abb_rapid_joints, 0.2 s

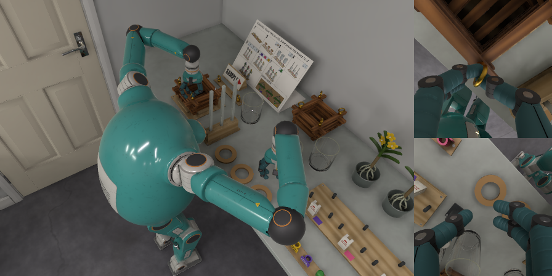R joints 95 102 -68 134 112 -89 -80, 305 -313 206, -1 -1 -100, -70 71 0, 25, tips 0 -22 146, 12 21 147, -12 20 146. L joints 66 85 -43 138 -82 93 27, 309 258 137, 0 0 -100, 73 -68 0, 1, tips 0 -1 142, 12 -7 143, -12 -31 147. Torso joints 474. Base. Camera -232 -705 1178, 34 53 -78, 85 -53 1
T_ROB_R: MoveAbsJ [95.2,102.1,-68.1,134.0,111.7,-89.5,-80.3], vmax, fine, tool0;
T_ROB_R: g_MoveTo 25.5;
T_ROB_R: Set_thumb [0.0,-21.9,145.7];
T_ROB_R: Set_index [11.5,21.0,146.7];
T_ROB_R: Set_middle [-11.5,20.4,146.2];
T_ROB_L: MoveAbsJ [65.9,84.5,-43.5,137.9,-81.8,93.0,27.2], vmax, fine, tool0;
T_ROB_L: g_MoveTo 1.4;
T_ROB_L: Set_thumb [0.0,-0.6,141.6];
T_ROB_L: Set_index [11.5,-7.0,143.1];
T_ROB_L: Set_middle [-11.5,-31.2,146.6];
Set_torso [474.4];
Set_base [0.0,0.0,0.0];

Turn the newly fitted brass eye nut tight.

T_ROB_R: MoveAbsJ [95.3,102.0,-68.1,134.0,111.8,-89.6,-80.1], vmax, fine, tool0;
T_ROB_R: g_MoveTo 25.2;
T_ROB_R: Set_thumb [0.0,-21.3,145.7];
T_ROB_R: Set_index [11.5,20.5,146.6];
T_ROB_R: Set_middle [-11.5,20.5,146.2];
T_ROB_L: MoveAbsJ [65.3,85.5,-43.4,137.9,-81.2,92.6,3.1], vmax, fine, tool0;
T_ROB_L: g_MoveTo 0.4;
T_ROB_L: Set_thumb [0.0,-14.9,132.2];
T_ROB_L: Set_index [11.5,3.7,138.4];
T_ROB_L: Set_middle [-11.5,-31.5,146.6];
Set_base [0.0,0.1,0.0];
